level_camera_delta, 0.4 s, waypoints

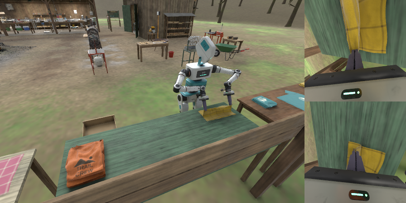R 640 991 1315, 17 84 -52, -26 55 79, 2. L 994 991 1432, 18 83 -52, -26 55 79, 2. Base. Camera 1884, 0 55 83, 100 -1 0

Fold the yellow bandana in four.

R498517516477500492498 L497517515477501492498
